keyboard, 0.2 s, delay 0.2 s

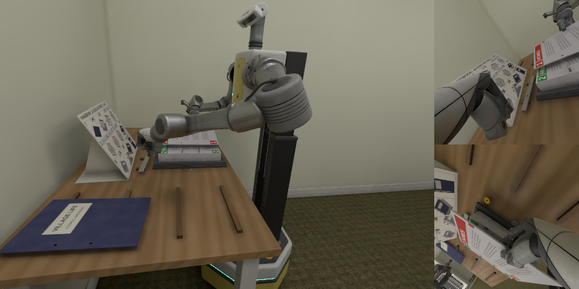R -140 293 1205, 6 2 -100, -10 100 1, 0, tips 19 51 132, 26 65 134, 6 65 133, -12 47 60. L -248 308 777, -26 93 26, 65 37 -66, 0, tips 22 -47 87, 19 -50 134, 6 -47 80, -11 -43 72. Base. Camera 1180, 2 31 95, 100 -6 0

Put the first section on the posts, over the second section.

R> a1
